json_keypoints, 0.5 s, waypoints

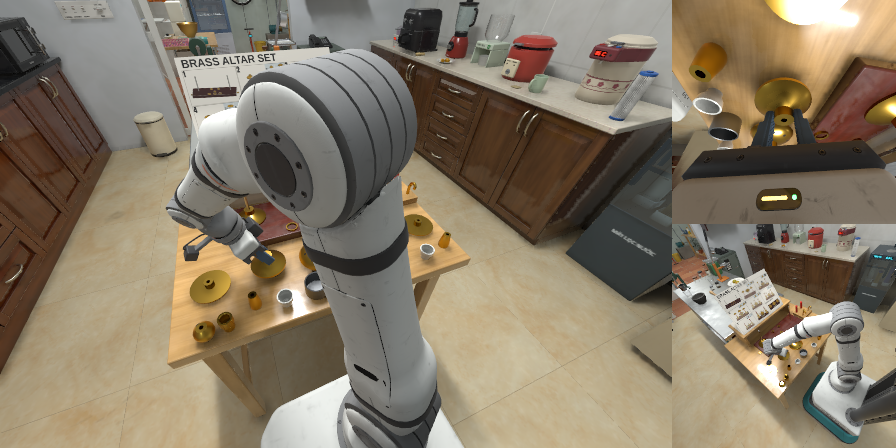R 450 114 57, 9 -41 -91, 97 23 0, 27. Base. Head -23 43. Camera 0 118 549, 67 -29 -68, -39 -92 0
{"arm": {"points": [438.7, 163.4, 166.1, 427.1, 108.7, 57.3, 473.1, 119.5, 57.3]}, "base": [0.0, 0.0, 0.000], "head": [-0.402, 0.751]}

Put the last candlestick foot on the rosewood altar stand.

{"arm": {"points": [517.7, 25.6, 270.7, 519.1, -26.1, 162.0, 539.1, -21.4, 162.0]}}
